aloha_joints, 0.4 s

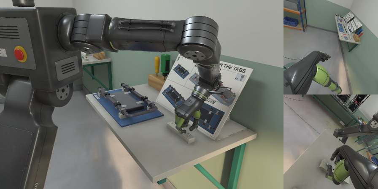R joints 61 94 -96 92 112 -86 -150, 184 -515 35, 0 0 -100, -77 64 0, 8, tips 18 31 106, 18 64 108, 6 44 74, -10 40 66, -21 39 59. L joints -36 63 83 125 81 -92 89, 331 480 369, 57 -50 -65, -45 -85 26, 96, tips 15 12 123, 21 -106 124, 4 -106 125, -13 -107 122, -28 -104 102. Torso joints 462. Base. Camera -515 -598 467, 87 33 -37, 36 -93 0
[-0.632, 1.091, 1.450, 2.178, 1.407, -1.599, 1.559, 1.00, 0.015, 0.012, 0.123, 0.021, -0.106, 0.124, 0.004, -0.106, 0.125, -0.013, -0.107, 0.122, -0.028, -0.104, 0.102, 1.061, 1.642, -1.677, 1.598, 1.962, -1.506, -2.625, 0.08, 0.018, 0.031, 0.106, 0.018, 0.064, 0.108, 0.006, 0.044, 0.074, -0.010, 0.040, 0.066, -0.021, 0.039, 0.059, 0.462, 0.000, 0.000, 0.000]

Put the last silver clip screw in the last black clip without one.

[-0.632, 1.091, 1.450, 2.178, 1.407, -1.599, 1.559, 1.00, 0.015, 0.012, 0.123, 0.021, -0.106, 0.124, 0.004, -0.106, 0.125, -0.013, -0.107, 0.122, -0.028, -0.104, 0.102, 1.042, 1.619, -1.693, 1.574, 1.966, -1.473, -2.639, 0.09, 0.018, 0.030, 0.107, 0.018, 0.064, 0.109, 0.006, 0.044, 0.074, -0.010, 0.040, 0.066, -0.021, 0.039, 0.059, 0.462, 0.000, 0.000, 0.000]
